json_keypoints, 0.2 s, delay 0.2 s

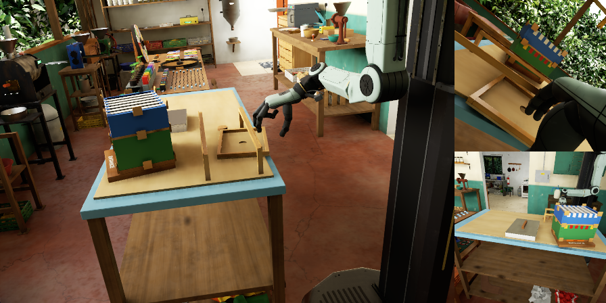R 301 -314 919, 30 -5 -95, 94 -15 31, 68, tips 19 9 149, 30 95 150, 8 96 150, -14 48 80. Base. Camera 594 923 1403, -9 -91 -40, -99 14 -8
{"arm": {"points": [264.7, -307.7, 1033.2, 259.5, -307.2, 905.5, 342.1, -320.7, 932.4], "thumb": [19.4, 8.6, 148.9], "index": [30.3, 95.1, 150.4], "middle": [7.7, 96.2, 150.1], "ring": [-13.5, 48.4, 79.9]}, "base": [0.0, 0.0, 0.000]}

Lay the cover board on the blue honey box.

{"arm": {"points": [267.9, -305.0, 1031.7, 280.1, -307.4, 908.6, 335.9, -317.3, 929.1], "thumb": [19.4, 25.4, 148.9], "index": [30.3, 82.2, 150.4], "middle": [8.2, 83.7, 150.0], "ring": [-13.7, 47.9, 80.1]}, "base": [0.1, 0.0, 0.000]}
